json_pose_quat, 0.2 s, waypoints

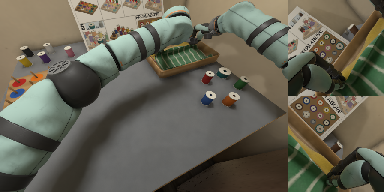R 834 -239 40, 24 8 -97, 91 33 25, 0, tips 12 33 105, 18 41 105, 3 42 106. L 773 -78 43, 26 4 -97, -95 -15 -26, 0, tips 12 -34 105, 18 -41 105, 3 -40 106. Base. Head 0 28. Camera 305 -2 315, 60 0 -80, 0 -100 0
{"right": {"position": [0.834, -0.239, 0.040], "rotation": [0.074, 0.571, 0.811, 0.100], "gripper": 0.000, "thumb": [0.012, 0.033, 0.105], "index": [0.018, 0.041, 0.105], "middle": [0.003, 0.042, 0.106]}, "left": {"position": [0.773, -0.078, 0.043], "rotation": [0.100, -0.755, 0.643, -0.084], "gripper": 0.000, "thumb": [0.012, -0.034, 0.105], "index": [0.018, -0.041, 0.105], "middle": [0.003, -0.040, 0.106]}, "base": [0.000, 0.000, 0.000], "head": [0.000, 0.489]}

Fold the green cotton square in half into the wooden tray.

{"right": {"position": [0.833, -0.240, 0.040], "rotation": [0.073, 0.573, 0.810, 0.099], "thumb": [0.015, 0.050, 0.097], "index": [0.017, 0.036, 0.102], "middle": [0.003, 0.041, 0.103]}, "left": {"position": [0.772, -0.079, 0.043], "rotation": [0.096, -0.758, 0.640, -0.078], "thumb": [0.015, -0.050, 0.097], "index": [0.016, -0.035, 0.101], "middle": [0.003, -0.041, 0.103]}, "head": [0.000, 0.497]}
